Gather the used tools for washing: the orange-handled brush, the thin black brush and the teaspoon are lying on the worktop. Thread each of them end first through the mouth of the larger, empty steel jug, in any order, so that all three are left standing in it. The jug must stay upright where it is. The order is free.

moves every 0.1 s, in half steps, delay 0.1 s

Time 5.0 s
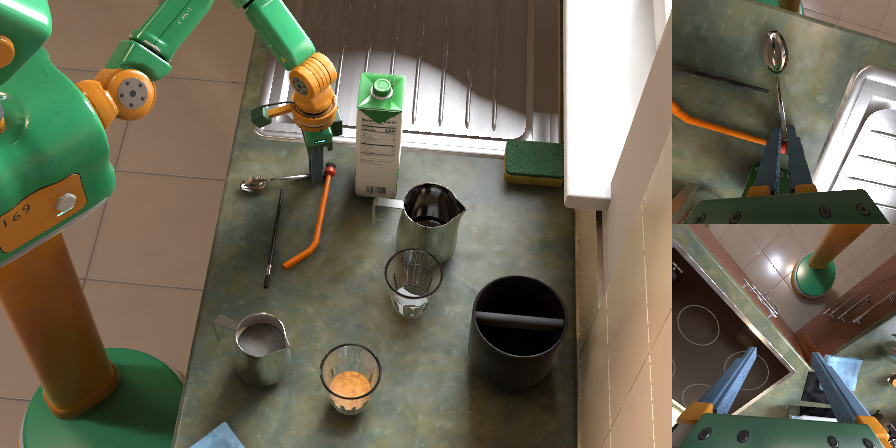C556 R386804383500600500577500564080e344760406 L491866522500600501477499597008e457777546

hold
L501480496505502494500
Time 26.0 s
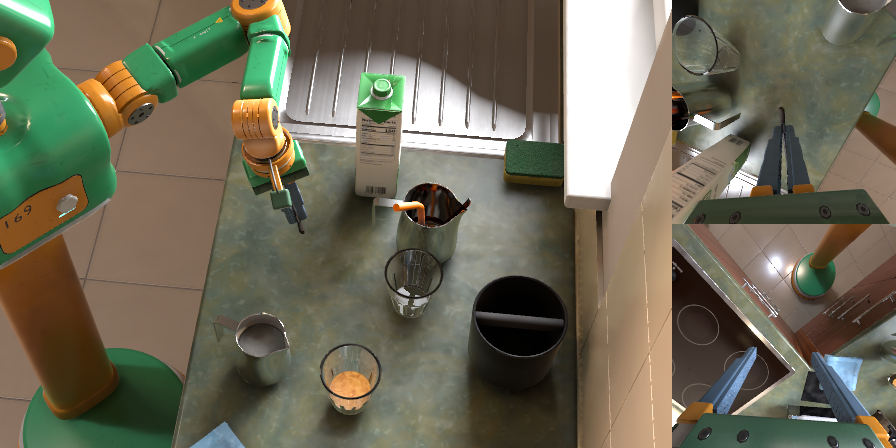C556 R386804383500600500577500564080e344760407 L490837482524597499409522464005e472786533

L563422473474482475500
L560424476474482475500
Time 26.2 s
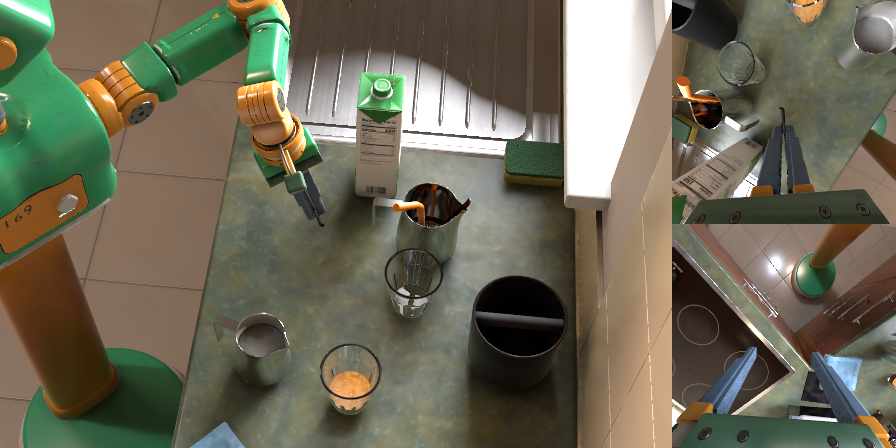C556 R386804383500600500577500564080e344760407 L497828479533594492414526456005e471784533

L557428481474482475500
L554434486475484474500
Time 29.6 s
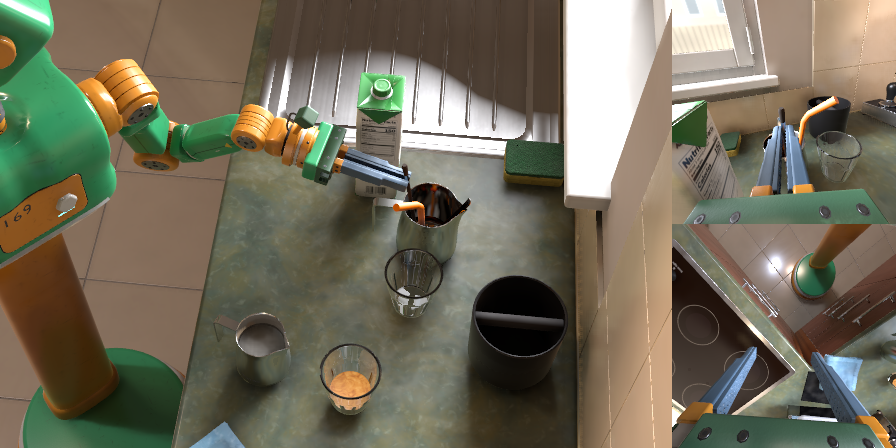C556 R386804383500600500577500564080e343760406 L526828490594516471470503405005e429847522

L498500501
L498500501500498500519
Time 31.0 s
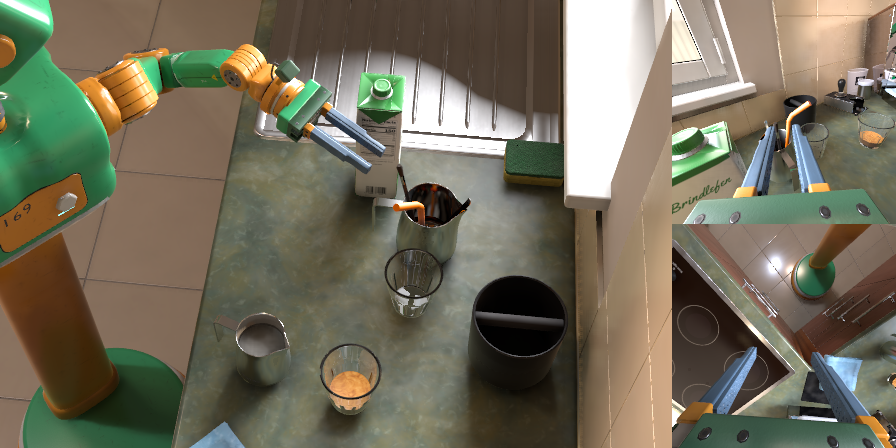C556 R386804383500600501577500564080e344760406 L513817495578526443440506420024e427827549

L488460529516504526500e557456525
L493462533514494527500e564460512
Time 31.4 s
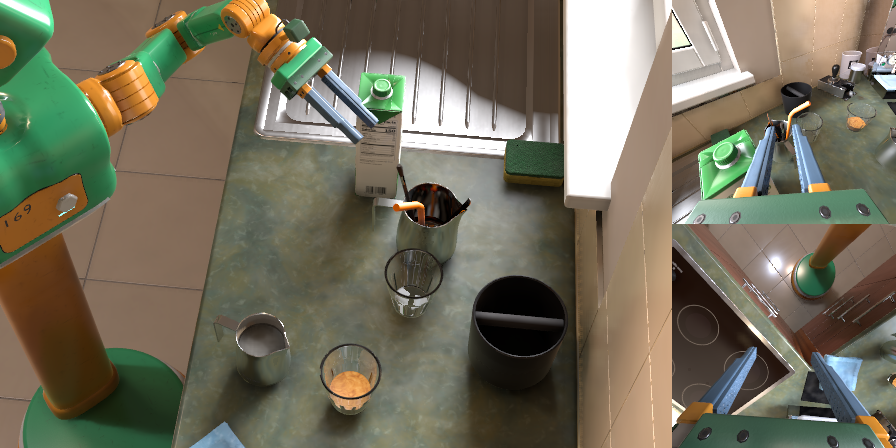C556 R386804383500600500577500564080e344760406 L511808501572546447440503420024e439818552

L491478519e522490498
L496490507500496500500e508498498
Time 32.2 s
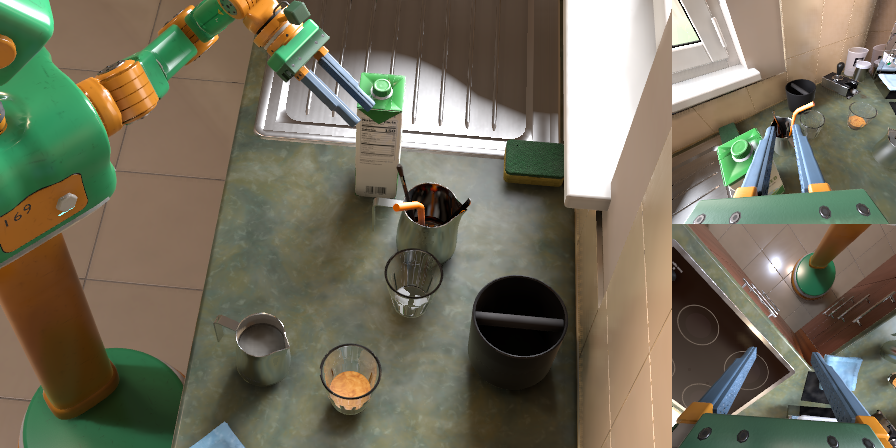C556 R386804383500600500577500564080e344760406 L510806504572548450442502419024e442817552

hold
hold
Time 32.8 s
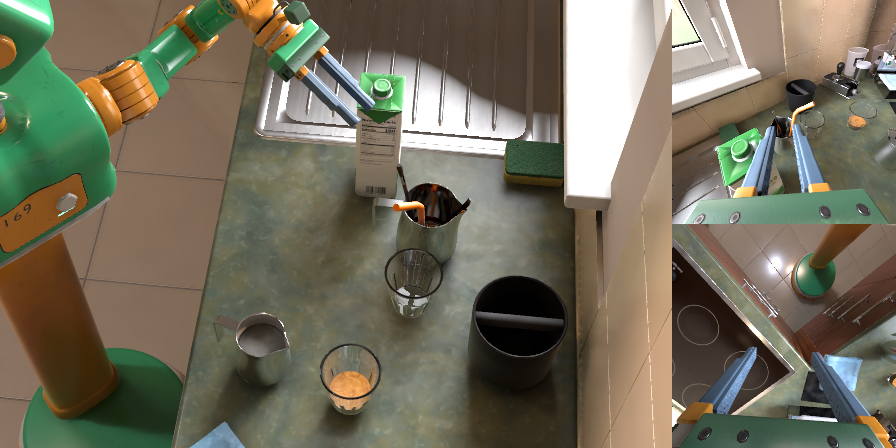C556 R386804383500600500577500564080e344760406 L510806504572548450442502419024e442817552

hold
hold
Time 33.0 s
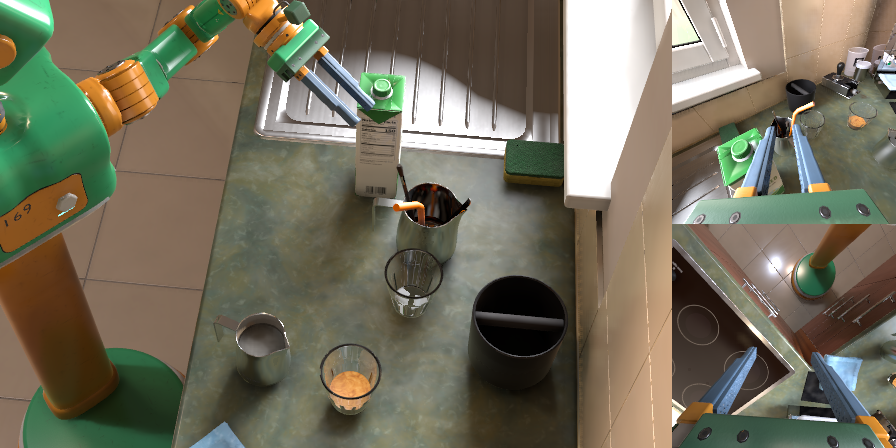C556 R386804383500600500577500564080e344760406 L510806504572548450442502419024e442817552

hold
hold
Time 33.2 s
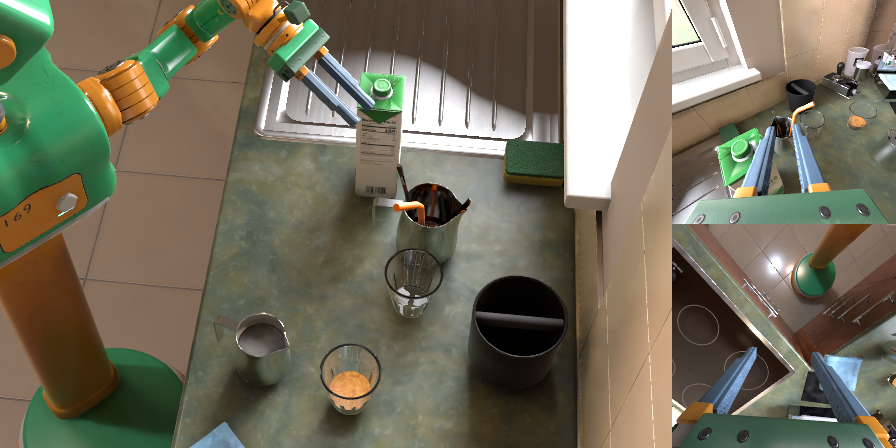C556 R386804383500600500577500564080e344760406 L510806504572548450442502419024e442817552

done
